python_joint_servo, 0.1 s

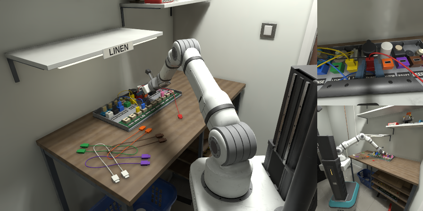R joints 73 56 76 -86 -28 -117, 394 -735 58, 65 -50 -57, -61 -79 0, 21. Torso joints 471. Base. Camera 268 553 651, 1 -88 -47, -100 1 -4
arm.servo_j([1.275, 0.986, 1.334, -1.498, -0.496, -2.046])
arm.gripper.move(0.021)
torso.move(0.471)
base.move(0.000, 0.000, 0.000)

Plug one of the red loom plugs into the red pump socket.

arm.servo_j([1.276, 0.986, 1.329, -1.516, -0.499, -2.022])
arm.gripper.move(0.036)
